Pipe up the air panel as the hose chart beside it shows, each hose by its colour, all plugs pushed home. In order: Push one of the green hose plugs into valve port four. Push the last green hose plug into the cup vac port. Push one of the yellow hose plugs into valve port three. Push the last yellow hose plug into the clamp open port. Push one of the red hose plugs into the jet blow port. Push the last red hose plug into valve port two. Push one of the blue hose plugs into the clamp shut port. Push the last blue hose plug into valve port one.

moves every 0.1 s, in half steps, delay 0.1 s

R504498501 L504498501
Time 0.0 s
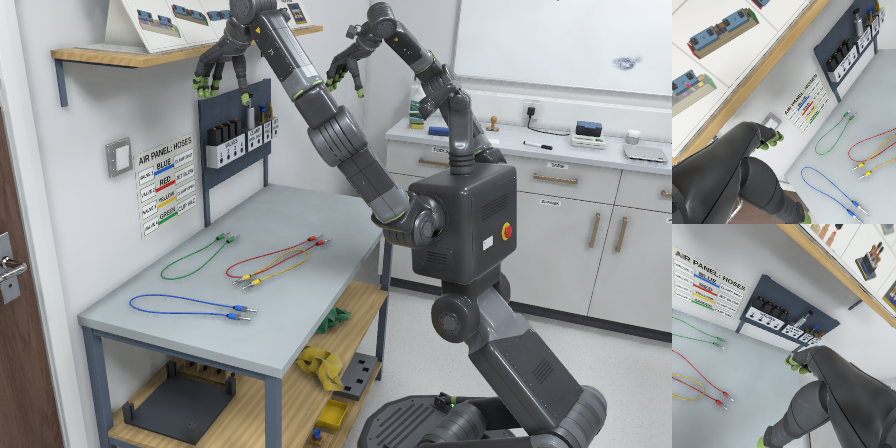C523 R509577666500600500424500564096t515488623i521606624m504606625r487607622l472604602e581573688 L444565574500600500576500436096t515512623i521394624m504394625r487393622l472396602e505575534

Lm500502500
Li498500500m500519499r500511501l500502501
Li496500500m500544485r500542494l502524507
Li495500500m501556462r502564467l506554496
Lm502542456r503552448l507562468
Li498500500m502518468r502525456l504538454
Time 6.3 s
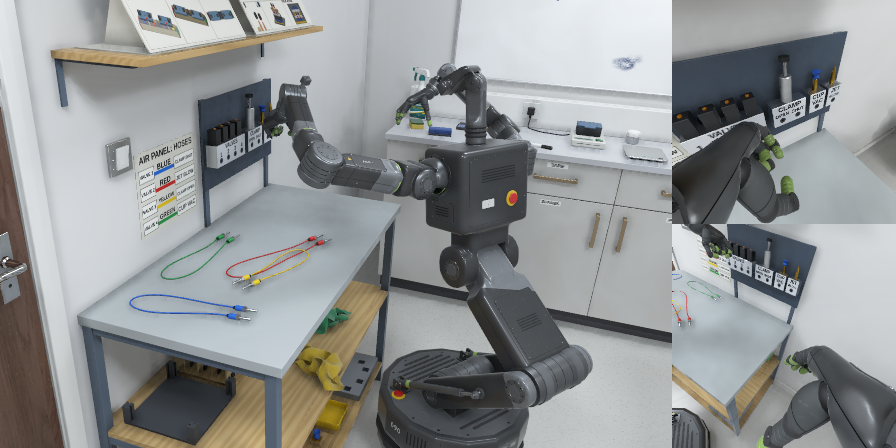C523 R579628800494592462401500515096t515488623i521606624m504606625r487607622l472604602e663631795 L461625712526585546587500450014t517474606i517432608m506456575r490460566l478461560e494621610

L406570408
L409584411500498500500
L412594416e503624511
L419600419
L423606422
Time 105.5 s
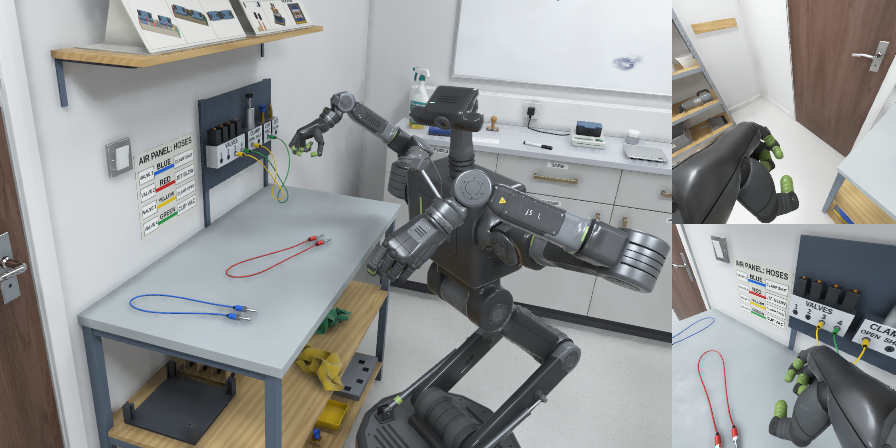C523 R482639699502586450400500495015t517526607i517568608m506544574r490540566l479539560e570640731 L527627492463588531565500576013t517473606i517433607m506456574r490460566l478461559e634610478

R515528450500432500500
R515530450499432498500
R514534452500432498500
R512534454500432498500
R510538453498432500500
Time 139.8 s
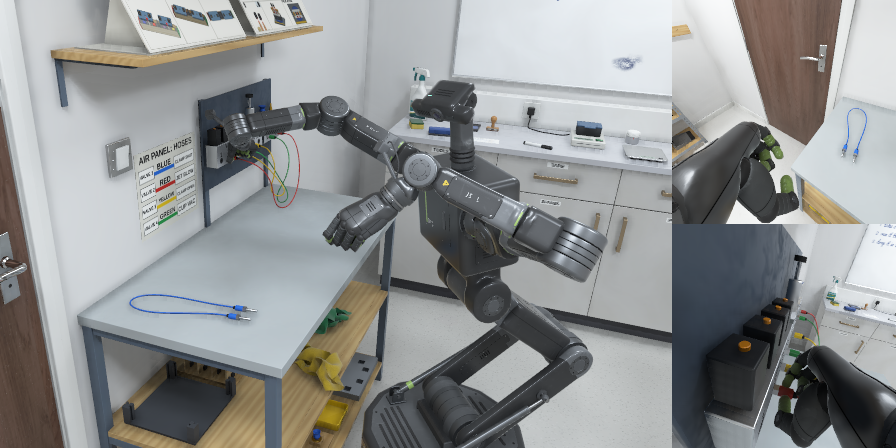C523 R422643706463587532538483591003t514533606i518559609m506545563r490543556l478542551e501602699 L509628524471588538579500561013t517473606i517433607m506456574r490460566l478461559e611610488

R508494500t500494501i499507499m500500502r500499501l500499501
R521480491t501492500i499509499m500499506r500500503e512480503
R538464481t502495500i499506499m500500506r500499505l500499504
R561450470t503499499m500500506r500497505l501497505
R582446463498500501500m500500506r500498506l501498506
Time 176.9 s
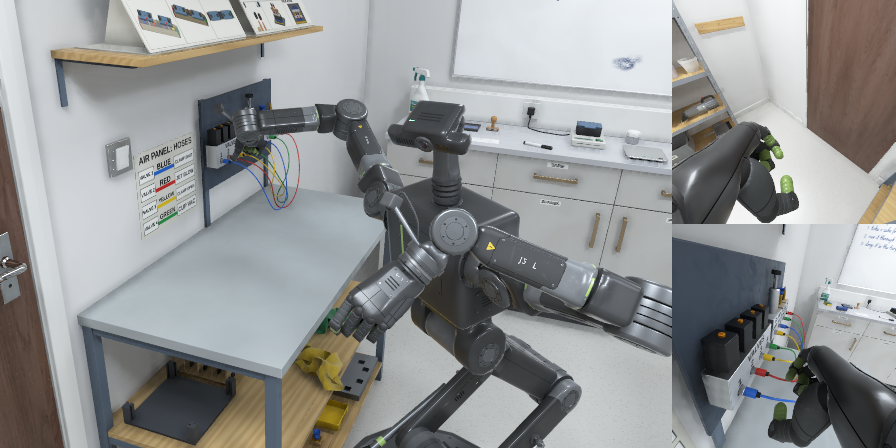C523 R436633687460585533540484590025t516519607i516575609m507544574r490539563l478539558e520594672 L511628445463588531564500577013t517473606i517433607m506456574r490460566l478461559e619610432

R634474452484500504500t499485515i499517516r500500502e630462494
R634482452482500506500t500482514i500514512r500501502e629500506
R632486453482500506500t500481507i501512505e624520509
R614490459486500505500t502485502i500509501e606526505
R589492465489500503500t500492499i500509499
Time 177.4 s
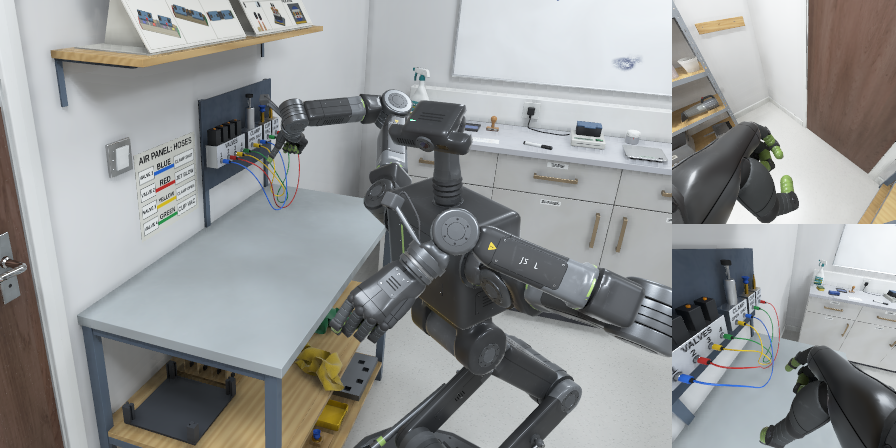C523 R467628677455586523540497591065t515492624i515600625m507544574r490540566l479539559e549592673 L511627445463588531564500577013t517473606i517433607m506456574r490460566l478461559e619610432

R551496478t500496499i500506499
R519496490496500499500
hold
hold
R496500499t500499500
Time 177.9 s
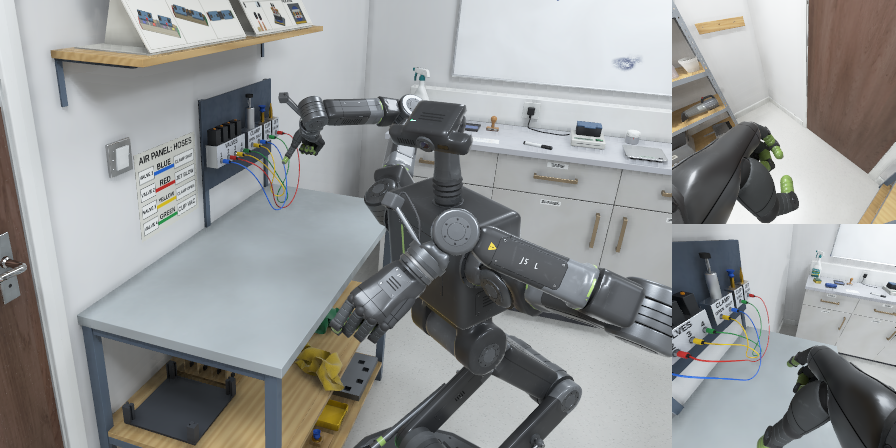C523 R474628674455587520540500591071t515488623i515606624m507544574r490540566l479539559e556594672 L511628445463588531564500577013t517473606i517433607m506456574r490460566l478461559e619610432

hold
hold
hold
hold
hold
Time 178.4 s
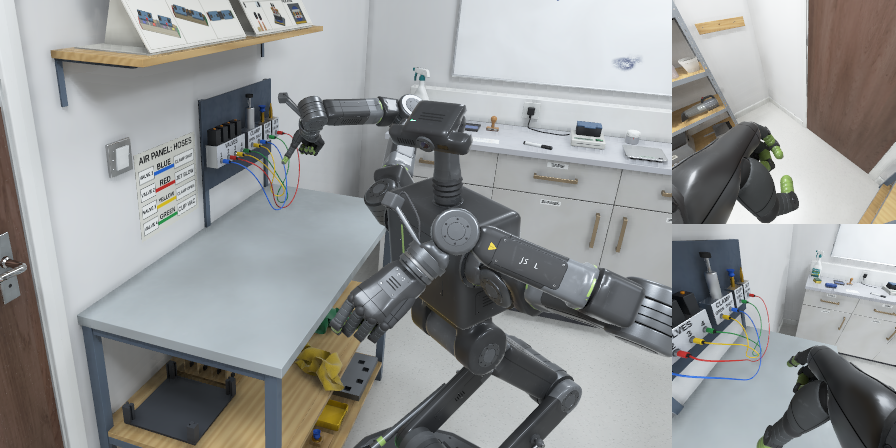C523 R474628674455587520540500591072t515488623i515606624m507544574r490540566l479539559e556594672 L511628445463588531564500577013t517473606i517433607m506456574r490460566l478461559e619610432

hold
hold
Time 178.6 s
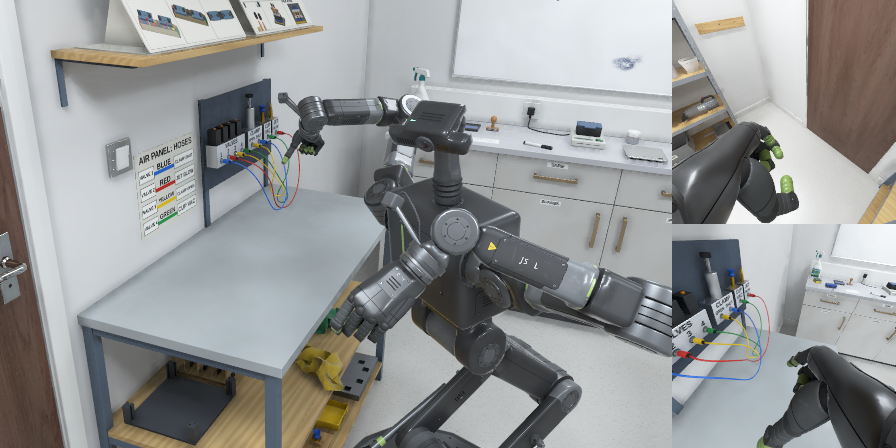C523 R474628674455587520540500591072t515488623i515606624m507544574r490540566l479539559e556594672 L511628445463588531564500577013t517473606i517433607m506456574r490460566l478461559e619610432

hold
hold
hold
hold
hold
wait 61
done
